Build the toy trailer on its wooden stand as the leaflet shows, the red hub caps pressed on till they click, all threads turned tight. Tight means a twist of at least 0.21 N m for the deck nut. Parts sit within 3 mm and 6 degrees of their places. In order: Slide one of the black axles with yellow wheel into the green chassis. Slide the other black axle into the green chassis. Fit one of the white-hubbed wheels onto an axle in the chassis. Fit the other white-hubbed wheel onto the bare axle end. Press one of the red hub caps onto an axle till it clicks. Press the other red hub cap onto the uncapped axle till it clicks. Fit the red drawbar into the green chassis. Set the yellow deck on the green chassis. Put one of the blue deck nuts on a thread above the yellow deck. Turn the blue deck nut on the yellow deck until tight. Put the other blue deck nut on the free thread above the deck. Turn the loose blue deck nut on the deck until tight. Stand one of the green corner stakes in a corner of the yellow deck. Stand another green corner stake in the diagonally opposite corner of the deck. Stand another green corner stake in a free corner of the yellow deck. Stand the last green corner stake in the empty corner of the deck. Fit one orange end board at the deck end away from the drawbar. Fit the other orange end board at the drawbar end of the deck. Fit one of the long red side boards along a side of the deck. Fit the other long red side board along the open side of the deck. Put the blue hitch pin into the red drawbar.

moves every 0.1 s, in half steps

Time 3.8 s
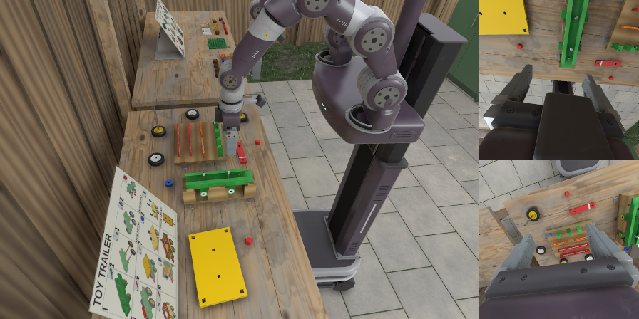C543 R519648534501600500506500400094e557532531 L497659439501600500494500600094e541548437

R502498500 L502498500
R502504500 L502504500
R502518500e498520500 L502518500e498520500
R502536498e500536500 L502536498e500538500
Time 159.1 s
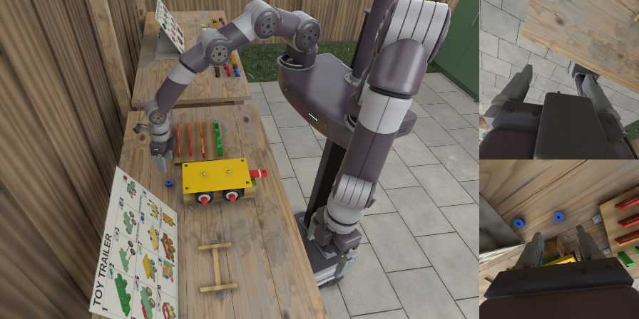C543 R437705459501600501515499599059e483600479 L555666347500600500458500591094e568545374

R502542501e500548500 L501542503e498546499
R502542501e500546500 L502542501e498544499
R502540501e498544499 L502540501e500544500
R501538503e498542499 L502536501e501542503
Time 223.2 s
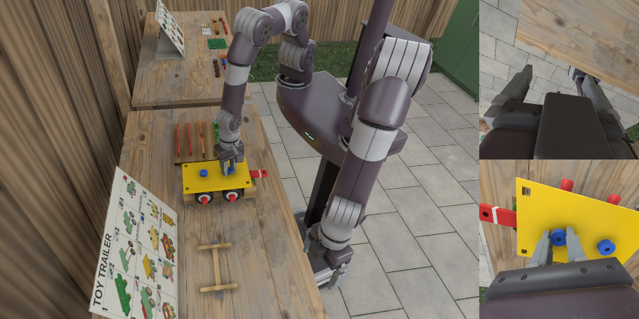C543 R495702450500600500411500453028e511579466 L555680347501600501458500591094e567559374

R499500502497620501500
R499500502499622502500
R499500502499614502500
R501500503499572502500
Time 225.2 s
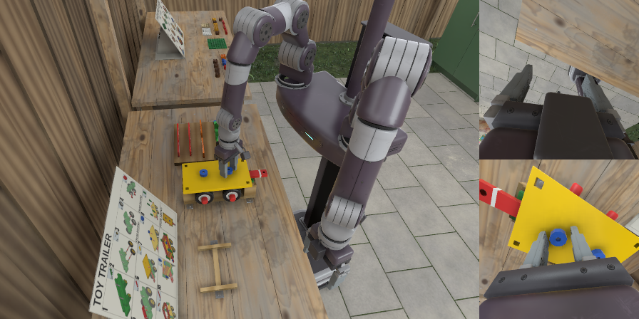C543 R495702449500600499444499417042e511579467 L554680347501600501458500591094e567559374

R501500503502384501500
R502500501500384500500
R501498503500384500500
R501498503500384500500
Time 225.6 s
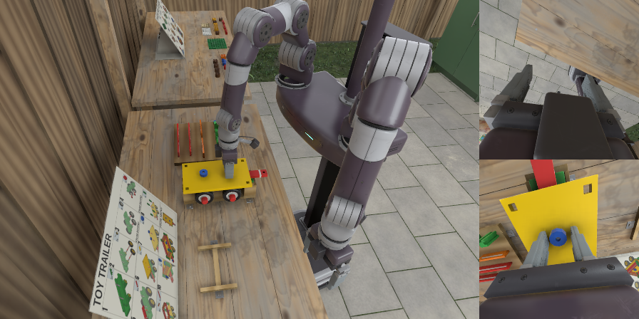C543 R495702449500600500513499401042e511579467 L555680347501600501458500591094e567559374

R501498503500384500500
R501498503500384500500
R501498503499382502500
R501500503499382502500
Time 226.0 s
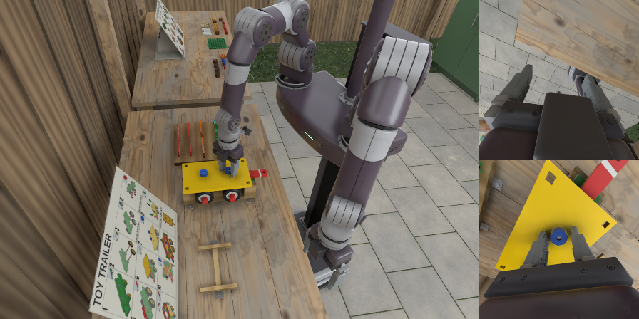C543 R495702449501600500588499453042e511579467 L554680347501600501458500591094e567559374

R501500503500384500500
R503498504502410501500
R501498503500454500500
R502498501500486500460
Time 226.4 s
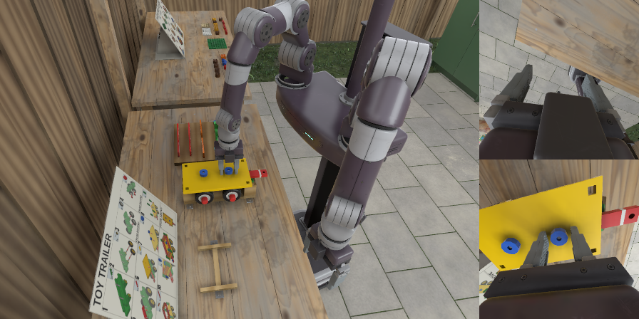C543 R495702450501600500599499513042e511579467 L554680347501600501458500591094e567559374

R501500503500500500460
R501500503499502502460
hold
R501500503500522500500
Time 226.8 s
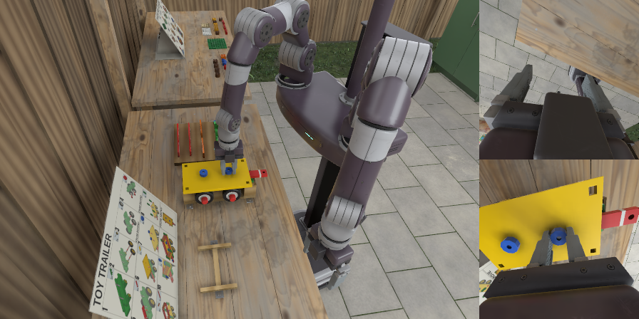C543 R495702449501600500599499514028e511579467 L555680347501600501458500591094e567559374

R501500503500562500500
R501500503500594500500
R501500503500606500500
R501500503498604499500
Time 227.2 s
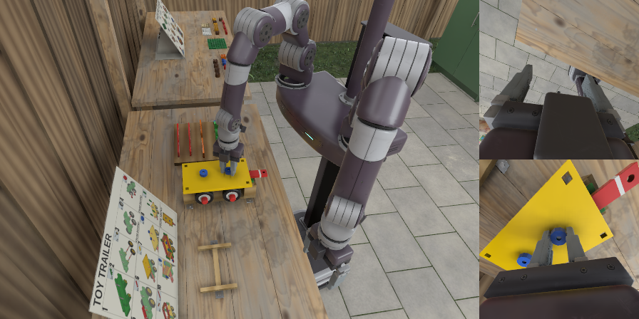C543 R495702449501600500594499467028e511579467 L554680347501600500458500591094e567559374

R501500503498604499500
R504500502498606499500
R504500502498606499500
R502500501498606499500
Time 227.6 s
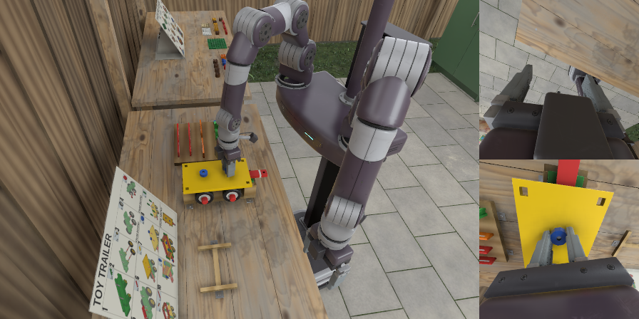C543 R495702450500600500537500407028e511579466 L554680347501600500458500591094e567559374

R502500501498606499500
R502500501498604499500
R503500499498606499500
R503500499498606499500
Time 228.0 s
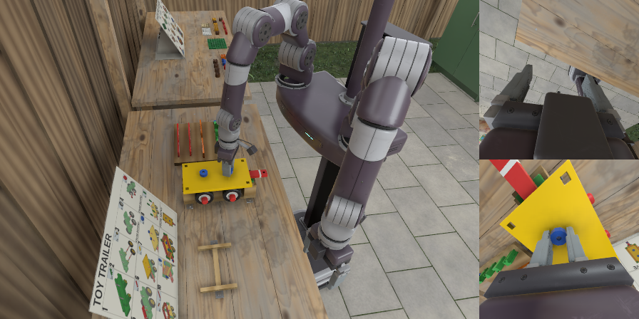C543 R495702450500600500463500407028e510578466 L554680347501600500458500591094e567559374

R503500499498606499500e504504505 Le498500499
R503500499497582501500
R503500499497542501500
hold
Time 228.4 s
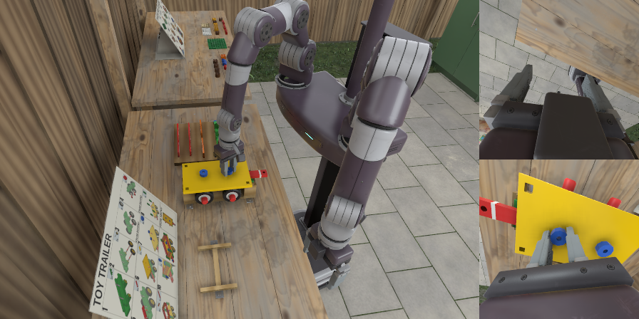C543 R495702450499600500420500440028e511579466 L554680347501600500458500591094e567559374

R500500500498504499500
hold
hold
hold
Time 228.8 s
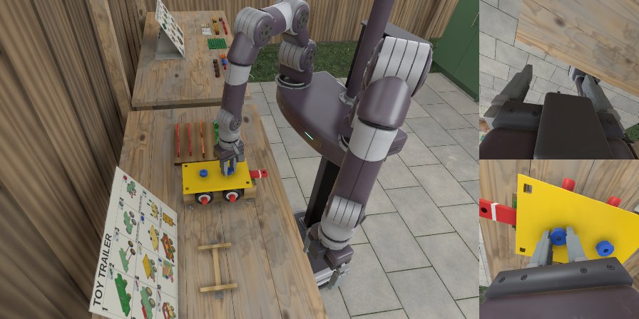C543 R495702450500600500420500440028e511579466 L555680347500600500458500591094e567559374

R501500498498502499518
hold
hold
R501498503499502502500
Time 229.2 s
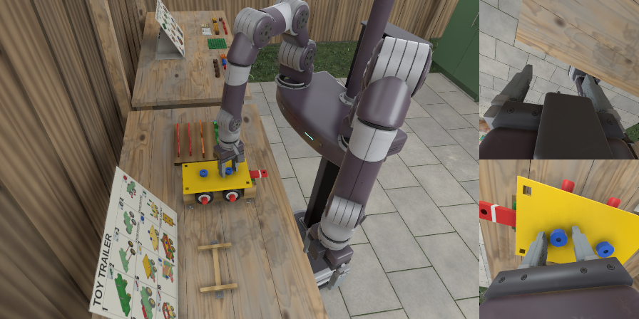C543 R495702449500600500419500441046e511579466 L554680346501600501458500591094e567559374

hold
R501482503
R501460503
R499444515500504500500
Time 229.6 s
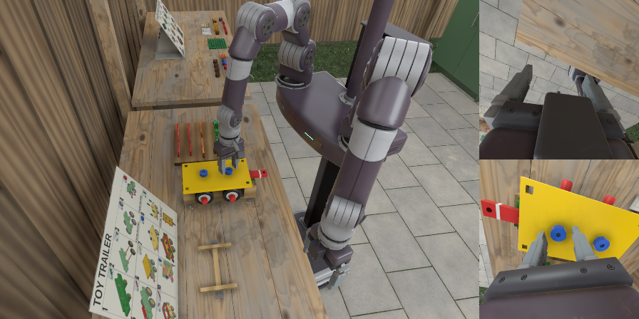C543 R495697450499600499419499442046e512576468 L554680347501600501458500591094e567559374

R495440536501512498500
R488454566501522498500
R481480596501528498500
R476504614500530500500
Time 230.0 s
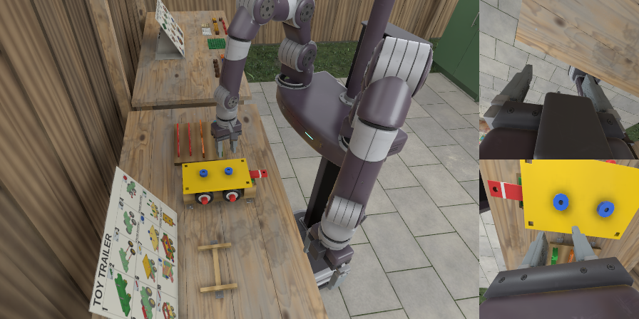C543 R492690465500600499411500455046e512567478 L555680347500600501458500591094e567559374

R476520618502530501500
R479530618503530499500
R479540616503528499500
R481548605502526501500
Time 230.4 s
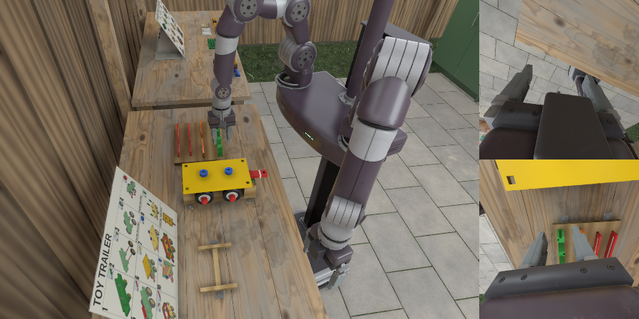C543 R487696487500600499403500475046e504570491 L554680347500600501458500591094e567559374

R485556589502522501500e463550557 Le498500499
R490552562502516501500e482550543 Le496500498
R495540536e496542525 Le496500498
R499524515e499526511
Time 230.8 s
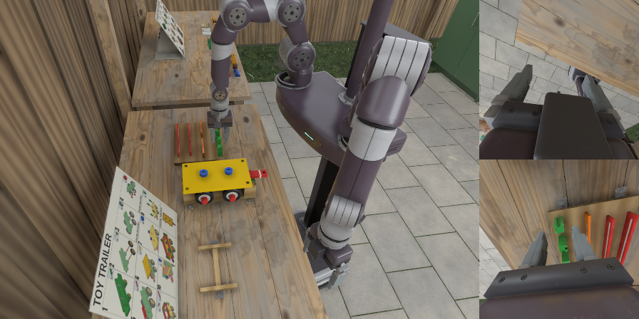C543 R485706498500600500401500484046e498580500 L554679347501600500458500591094e567559374

Re500512504
hold
hold
R502502501 Le494496490
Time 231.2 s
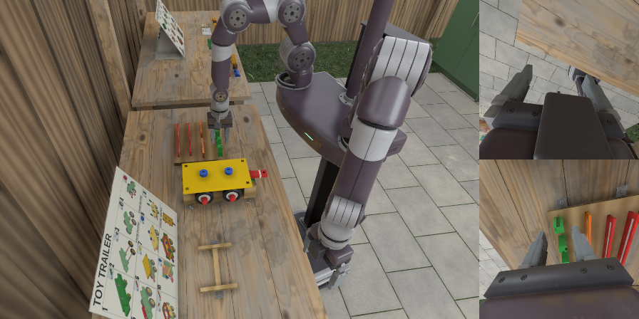C543 R485707498500600500401500484046e498581500 L554680347501600500458500591094e567559374

R502520501500502500500
R501540503e491540500 Le495498493
R501550503e501550503 Le496502498
R501542503e504544502 Le500496500
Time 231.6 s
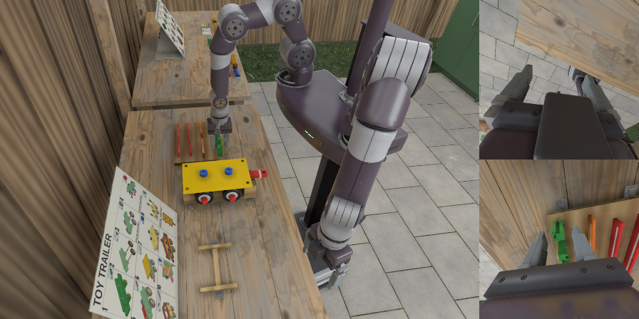C543 R485714498500600500401500485046e497588500 L554680347501600501458500591094e566558373

R504532502e504534502 Le501500498
R502522501e501524503
R502512501e502514501 Le499502502
hold
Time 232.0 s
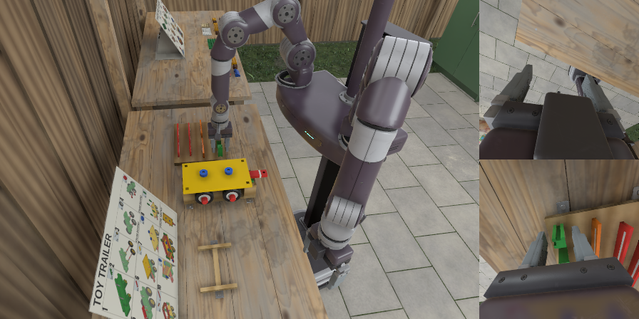C543 R485719498500600500401500485046e497593500 L554679347501600500458500591094e567558373

hold
hold
R502500501500500500460
R502500501500500500460
R502498501500500500460
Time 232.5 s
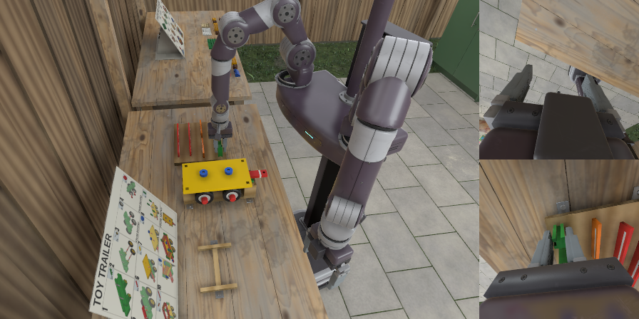C543 R485720498500600500401500485025e497594500 L554680347501600500458500591094e567558373

hold
hold
hold
R501478503
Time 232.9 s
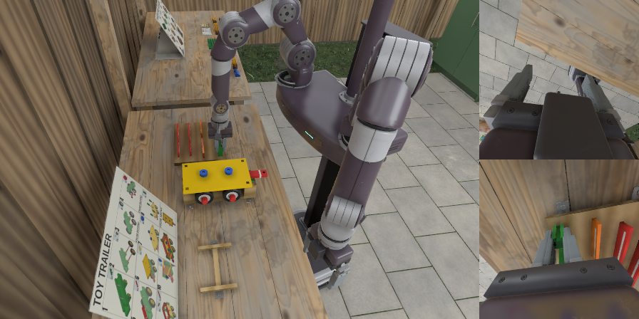C543 R485719498500600500401500485019e497593500 L554680347501600500458500591094e567558373

R498454499
R490432488
R479420471
R464416449
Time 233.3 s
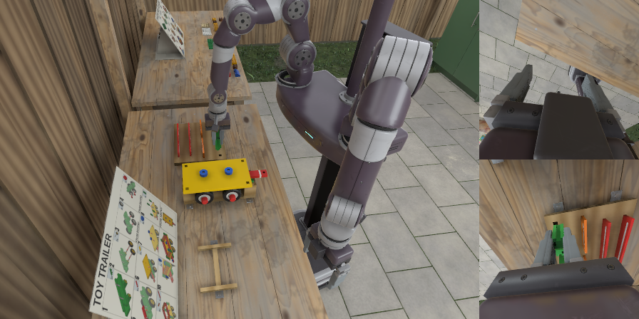C543 R482705494499600501401500485019e502582499 L555679347501600500458500591094e567558373

R450418428
R442424417
R438430413
R437438410
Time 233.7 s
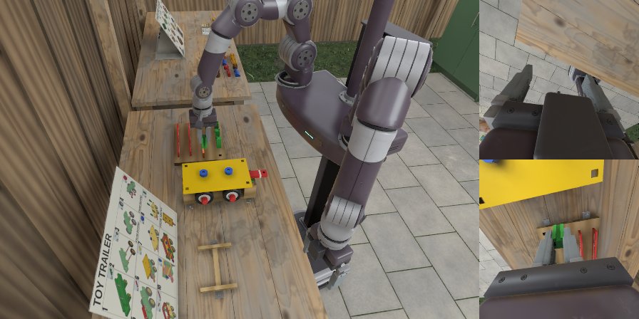C543 R470690477500600501401500485019e504574492 L554680347501600500458500591094e566558373

R436446407
R437464410
R443484420
R462506448499498502500
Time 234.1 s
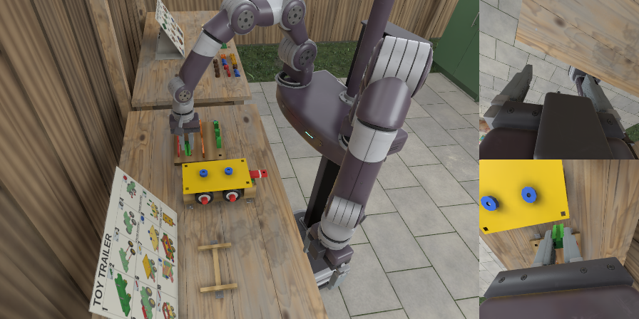C543 R457684460500600502401501485019e501576483 L554680347501600500458500591094e567558373

R482520475
R494516494
R499506502
hold
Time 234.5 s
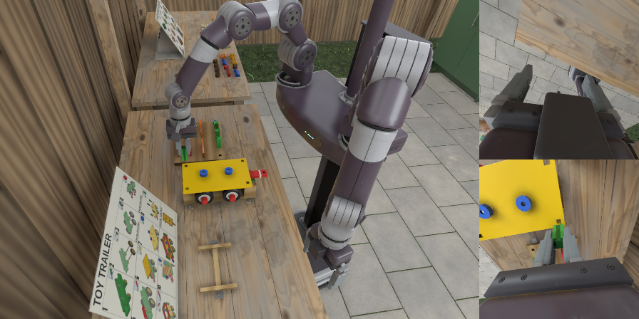C543 R456687458500600501401500484019e499580480 L555680347501600500458500591094e567558373

hold
hold
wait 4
R502514501498500499500
R500530500
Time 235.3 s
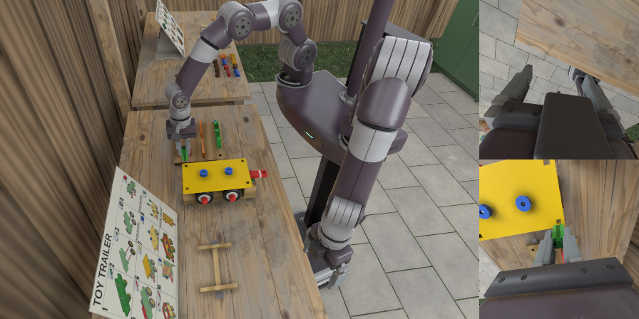C543 R456688458500600501401500484019e498580480 L555680347500600500458500591094e567558373

R500530500499500497500
R502520501
R501514503
R501512503
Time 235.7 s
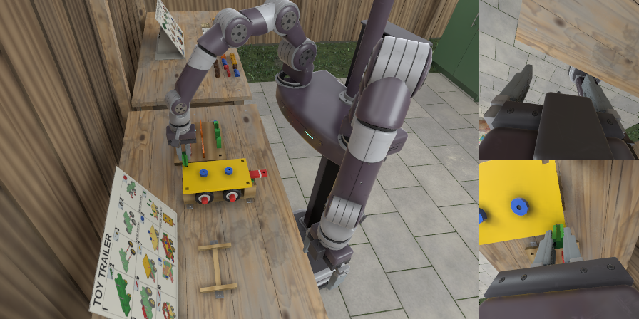C543 R456693457501600501401501484019e496584479 L554680347501600500458500591094e567558373

hold
hold
hold
hold
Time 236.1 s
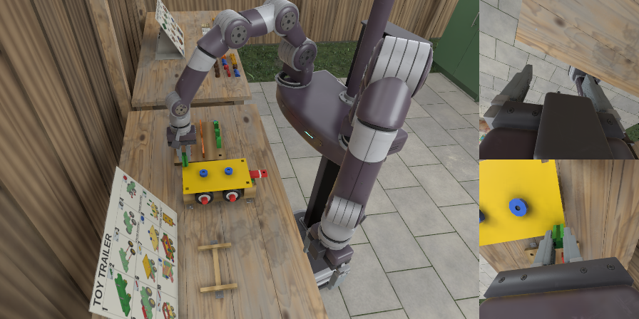C543 R456694457501600501401501484019e496585479 L554680347501600500458500591094e567558373

R501506503499500502500
R501512503
R501510503
R499502502500500500521
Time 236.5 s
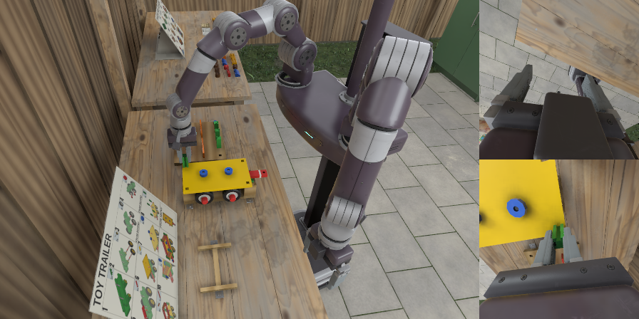C543 R456696457501600501401501484019e496586479 L554680347501600500458500591094e567558373

hold
hold
hold
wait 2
R501472503
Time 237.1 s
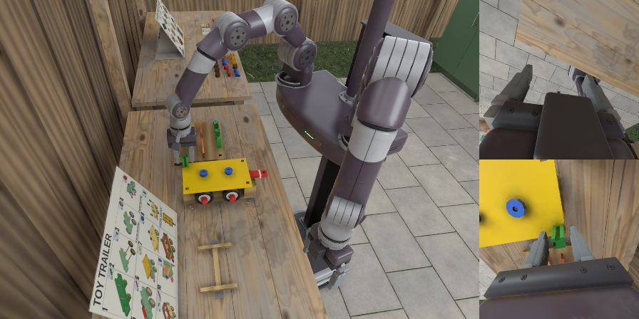C543 R455696457501600501401501484040e496587479 L554680347501600500458500591094e567558373

R503444504500500500506
R505426507
R510430519
R527450555
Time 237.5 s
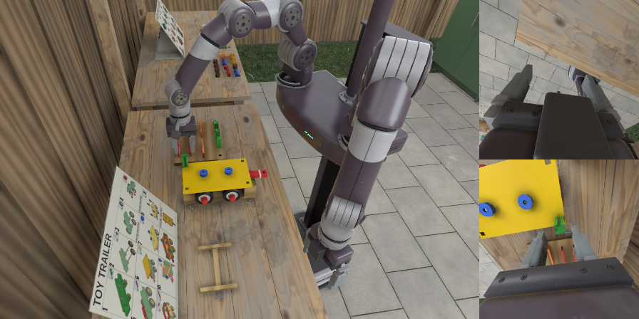C543 R456683459500600501401500484046e500577482 L555680347501600501458500591094e567558373

R544478591
R556506613
R558526617
R558540617
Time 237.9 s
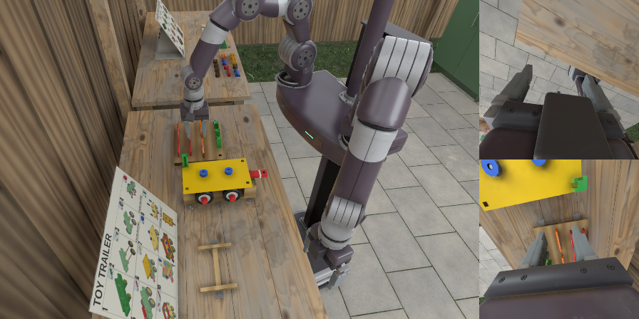C543 R465682476500600500401500484046e505570493 L555680347501600501458500591094e567558373

R557546614
R557554611
R553562605e495532556 Le498500499
R546570592
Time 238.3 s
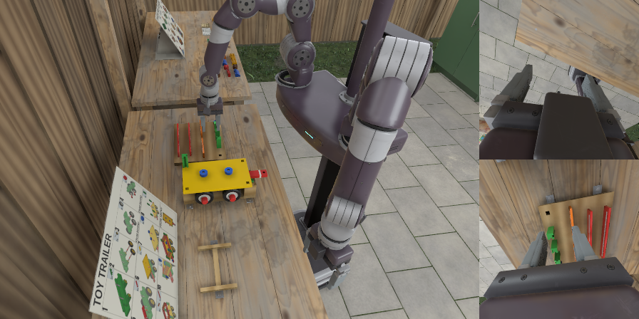C543 R478694501501600499401501484046e505573505 L554680347501600501458500591094e566558373

R539570575
R525558547
R513540523
R505520507
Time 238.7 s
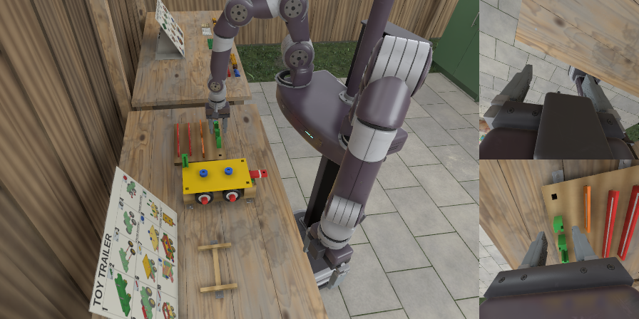C543 R483705511501600499401501484046e501582511 L554679347501600500458500591094e566558372

hold
hold
hold
R502522501500504500500
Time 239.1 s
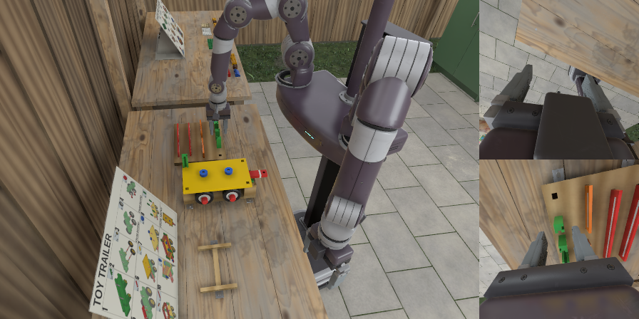C543 R483707512501600500401501484046e501582511 L554679347501600500458500591094e566558373

R502542501
R501550503499504502500
R499542502
R502534501
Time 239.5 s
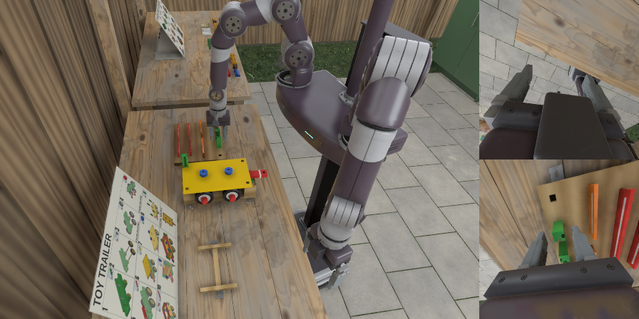C543 R483716512501600500401501487046e497591512 L554680347501600500458500591094e566558373

R504524502
R502512501
hold
hold
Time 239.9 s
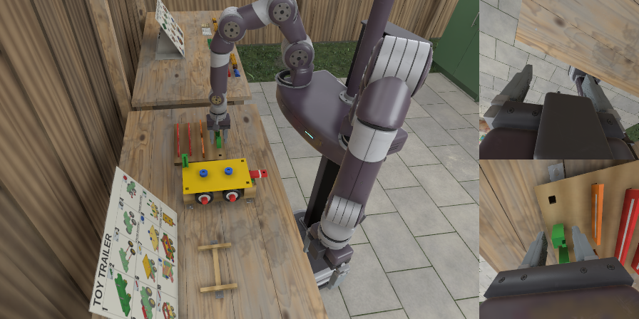C543 R483719512501600500401500487046e496594512 L554679347501600500458500591094e566558373

R502498501500500500460
R502498501500500500460
R502498501500500500460
R501500503500500500480
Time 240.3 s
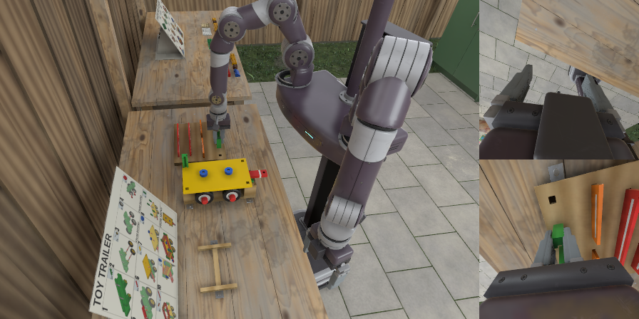C543 R483719512501600500401501487019e496594512 L554679347501600500458500591094e566558373

hold
hold
hold
R502478501
R502454496
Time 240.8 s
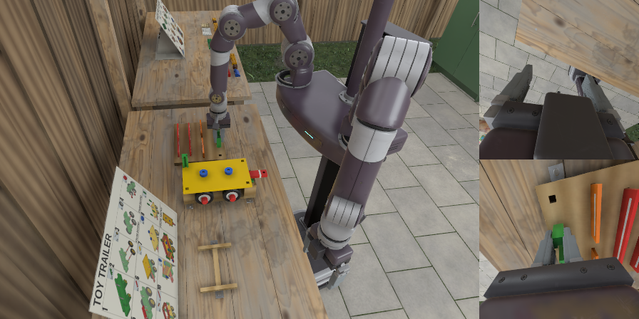C543 R483718512501600500401501487019e497592512 L554680347501600500458500591094e566558373

R505434478
R511426454
R517426425500498500500
R524432404
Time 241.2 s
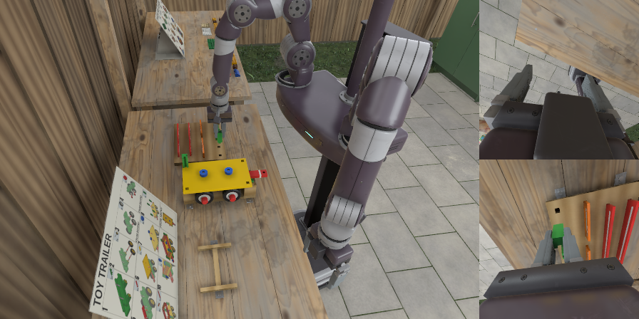C543 R485702501500600501401500486019e503579505 L554679347501600500458500591094e566558373

R530440392e550450431
R535446387e552460435
R540450385497498496500e554468440
R543454385e552472444
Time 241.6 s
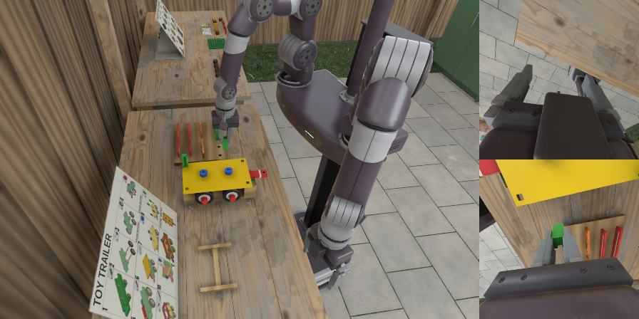C543 R492691478500600501401500485019e514570491 L554680347501600500458500591094e566558372

R546458387e549474447 Le502500501
R551460387
R557466388496498498500
R561474390
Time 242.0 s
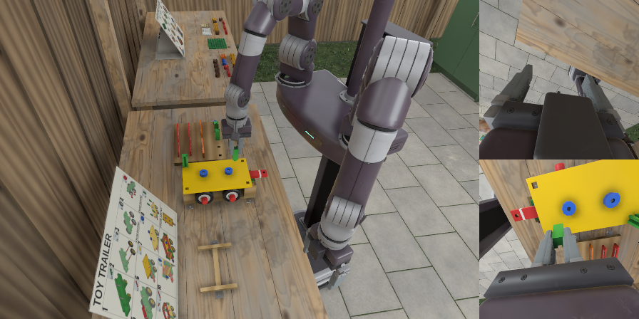C543 R502684455500600501401500484019e523566480 L554680347501600500458500591094e566558372

R560488398
R556504414498500499500
R541516445
R523522474
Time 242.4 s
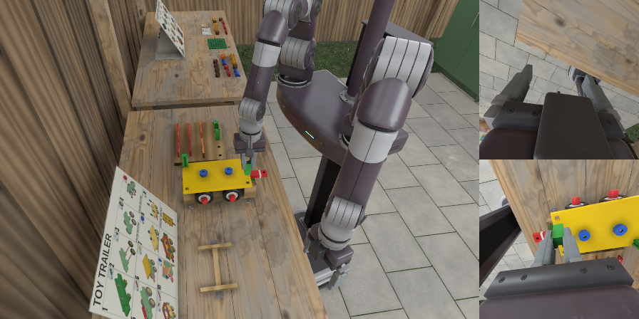C543 R512685439499600501401500484019e529568470 L555680346501600501458500591094e566558372

R508516493
hold
hold
hold
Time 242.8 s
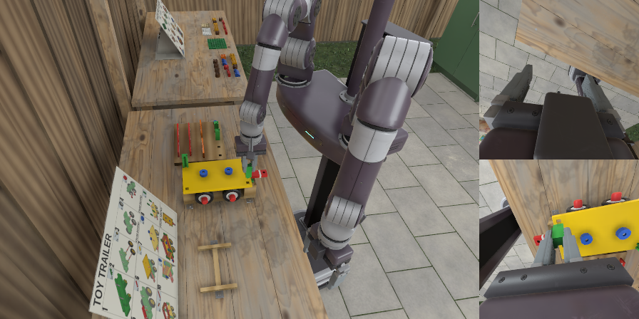C543 R512687439500600500401500484019e529569469 L554680347501600500458500591094e566558372

R502514501
R503528499500498500500
R502528501
R501518503
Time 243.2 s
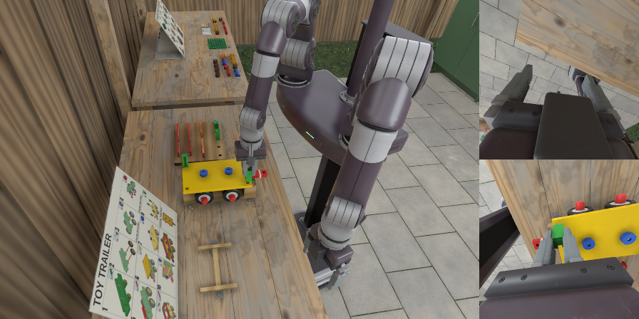C543 R512692438500600501401500483019e528573467 L554680346501600501458500591094e566558372

R501514503
R501512503
hold
hold
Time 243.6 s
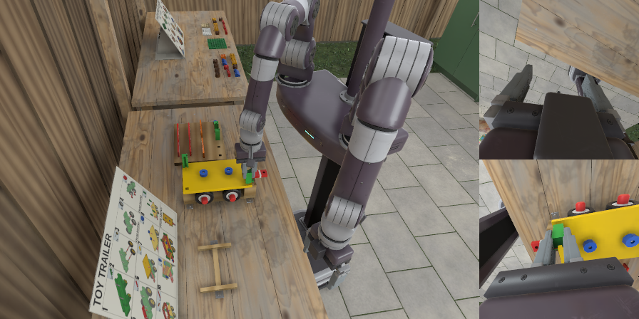C543 R512694439500600501401500483019e527574466 L554680347501600501458500591094e566558372

hold
hold
R501506503
R502512501
R502510501
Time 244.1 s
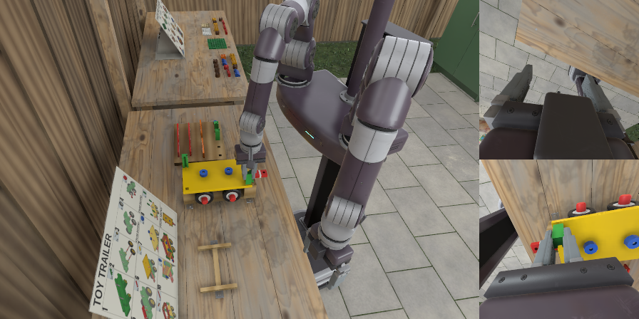C543 R512696438500600501401500483019e527576465 L554680347501600500458500591094e566558372

R501502503498500499521
R501500503
hold
hold
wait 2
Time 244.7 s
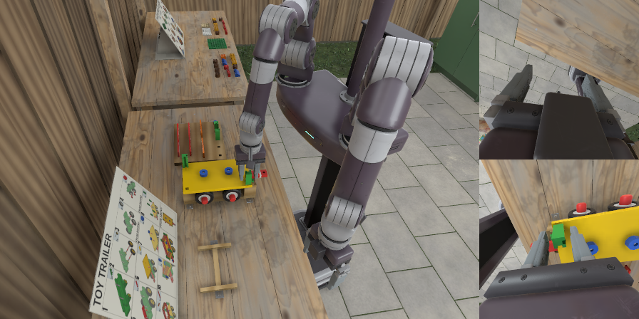C543 R512696438500600500401500483040e527576465 L555680347501600501458500591094e566558372

R501470503
R501442503499500502506
R494428508
R483430520
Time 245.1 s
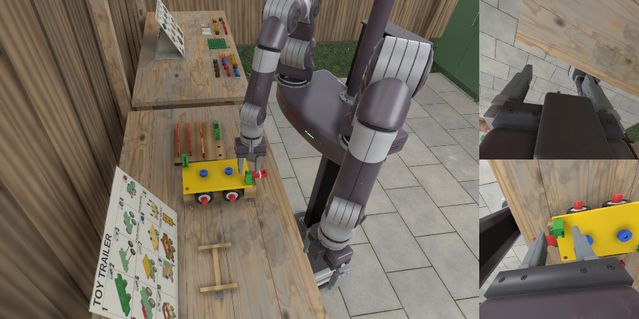C543 R512687439499600499401499483046e529569469 L555680347501600501458500591094e566558372

R456450554
R430472585
R421496607503500499500
R426510615
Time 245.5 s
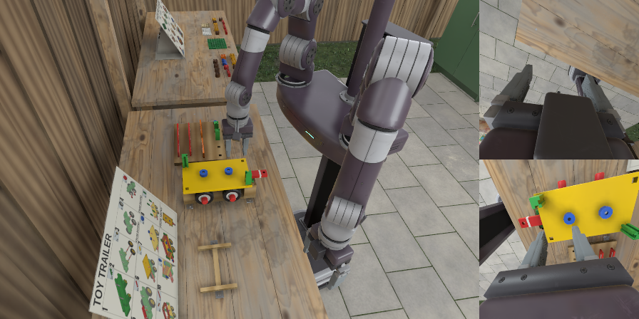C543 R500680454500600499401500483046e524563480 L554680347500600501458500591094e566558372

R435518619
R444524624502502501500e462514559 Le500498500
R451528628
R456532631
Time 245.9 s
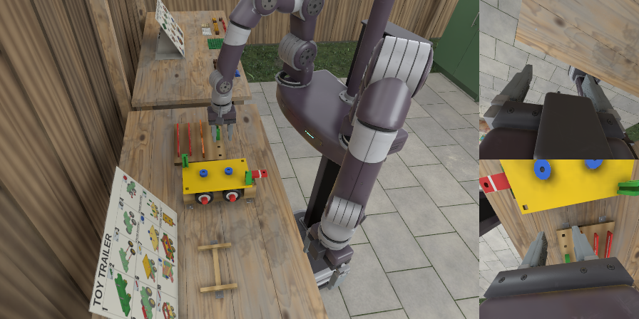C543 R488685478501600499401501484046e515566492 L555680347500600501458500591094e566558372

R466536633
R473538633
R480542632
R488548629
